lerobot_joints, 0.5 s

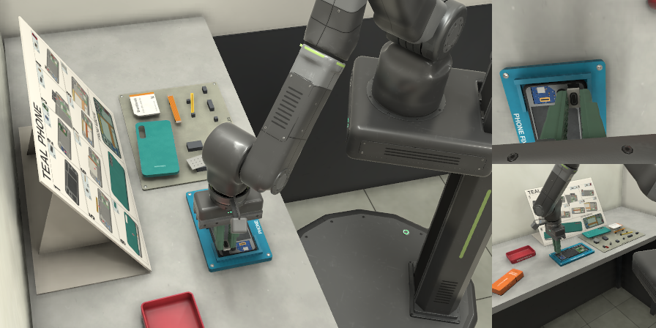R joints -59 55 87 0 39 125, 375 405 36, 0 0 -100, 91 41 0, 12. Torso joints 507. Camera 285 1229 1060, 6 -71 -71, -99 -14 6
{"j1.pos": -59.4, "j2.pos": 54.6, "j3.pos": 86.8, "j4.pos": -0.1, "j5.pos": 38.6, "j6.pos": 125.4, "grip.pos": 11, "t1.pos": 506.5}

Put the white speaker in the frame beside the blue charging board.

{"j1.pos": -59.3, "j2.pos": 55.3, "j3.pos": 86.8, "j4.pos": 0.1, "j5.pos": 37.7, "j6.pos": 125.1, "grip.pos": 8, "t1.pos": 506.6}
